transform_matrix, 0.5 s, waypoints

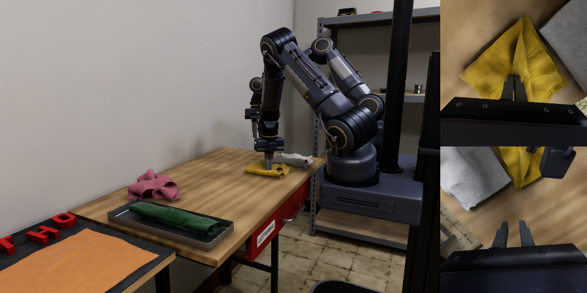R 518 -155 914, -7 14 -99, 48 87 8, 21. L 403 -14 817, 1 0 -100, -75 -67 0, 2. Base. Camera -107 1166 1219, 52 -82 -24, -85 -53 -3
right matrix: -0.871 0.485 -0.073 0.518 0.473 0.871 0.136 -0.155 0.130 0.084 -0.988 0.914; gripper: 0.021
left matrix: 0.666 -0.746 0.008 0.403 -0.746 -0.666 -0.002 -0.014 0.007 -0.004 -1.000 0.817; gripper: 0.002
base: 0.000 0.000 0.000

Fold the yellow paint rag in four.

right matrix: -0.871 0.485 -0.073 0.518 0.473 0.871 0.136 -0.155 0.129 0.084 -0.988 0.914
left matrix: 0.685 -0.728 0.016 0.402 -0.728 -0.685 0.010 -0.019 0.003 -0.019 -1.000 0.830; gripper: 0.001
